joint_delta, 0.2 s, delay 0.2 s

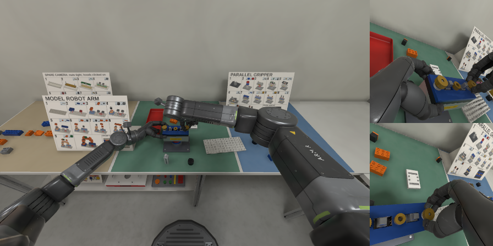R joints 79 8 -88 82 44 -100 107, 528 -8 989, 0 1 -100, 82 -58 -1, 17, tips 13 28 124, 24 59 125, 6 60 124, -9 40 60, -21 40 54. L joints 31 41 -45 86 110 -25 13, 527 105 954, 0 -94 -34, -100 0 0, 53, tips 15 -13 124, 24 -81 126, 6 -81 125, -10 -43 56, -22 -42 51. Torso joints 377. Base. Head 0 45. Camera 74 2 1471, 71 0 -71, 0 -100 0

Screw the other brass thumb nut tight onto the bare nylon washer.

R506517490524497531460503t500499500i501502500m500502500r500500501l500500501 L499499501499501499497485t500485498i499507499m500508498r500500500l501501501 B500500500 E500500
